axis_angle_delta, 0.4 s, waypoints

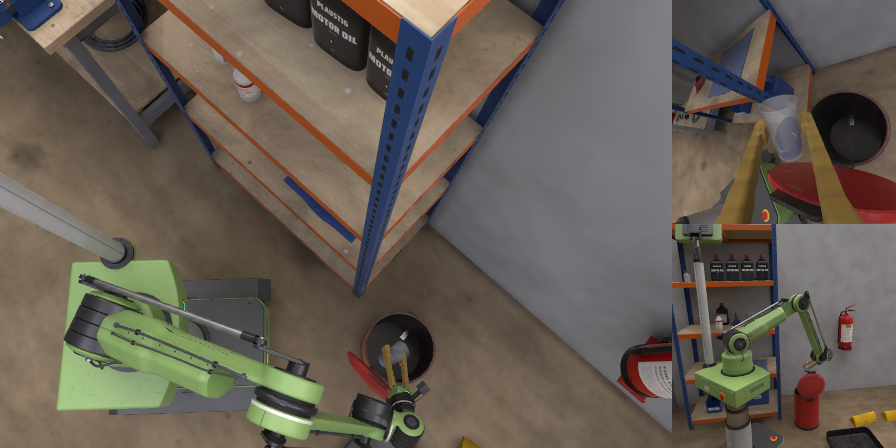R 740 -74 622, -1 77 -64, 79 -38 -48, 46. Camera 575 -111 2213, 0 27 -96, 100 -3 -1

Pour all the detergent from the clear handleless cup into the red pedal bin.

position: 0.1 0.9 -1.4; rotation: -0.10 0.79 -0.60 18.3; gripper: 4.2
